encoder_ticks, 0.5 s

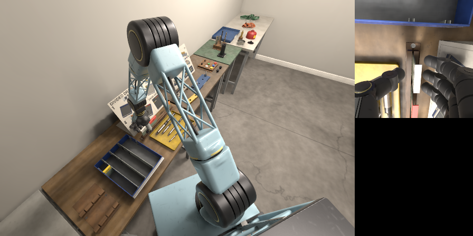R joints -12 46 6 110 -8 23 -13, 659 178 72, 2 2 -100, 81 58 3, 34, tips 0 -29 176, 30 27 178, 0 28 178, -30 27 178. Torso joints 595. Camera 11 176 941, 59 -23 -78, -36 -93 0
1914,2573,2111,3296,1954,2312,1905,34,0,-29,176,30,27,178,0,28,178,-30,27,178,595

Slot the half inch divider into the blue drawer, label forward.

1914,2573,2111,3296,1954,2312,1904,0,0,-8,174,30,27,178,0,6,173,-30,28,178,595
